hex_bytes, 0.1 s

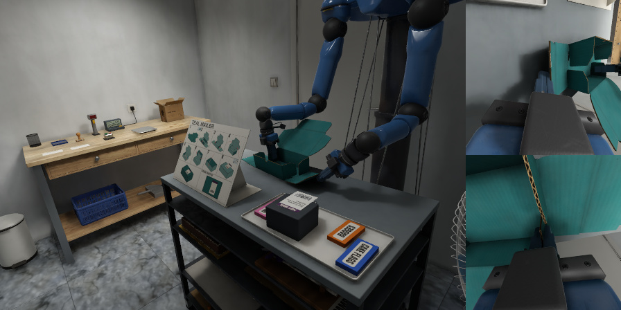R 166 462 1266, 18 98 -1, -50 10 86, 7. L 306 450 937, -55 72 41, -17 -58 79, 0. Base. Camera 500, -3 33 94, 100 9 0

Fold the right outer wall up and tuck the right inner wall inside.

8097F580F7B1802807FFF8438DC7DE8677FF814FF8800800800
